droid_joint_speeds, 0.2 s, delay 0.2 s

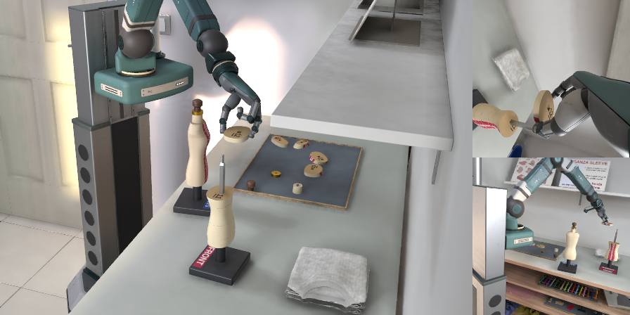R joints 17 30 94 3 -52, 706 -215 345, 24 -57 -79, 93 37 2, 38, tips 16 9 125, 15 82 126, 6 44 68. Torso joints 730. Base. Camera 1542 -1178 861, -60 68 -42, 74 67 3

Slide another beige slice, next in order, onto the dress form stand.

[0.12, 0.20, -0.38, 0.20, 0.01, 0.75, 0.000, 0.000, 0.000, 0.000, 0.000, 0.000, 0.000, 0.000, 0.000, 0.000, 0.000, 0.000, 0.00]
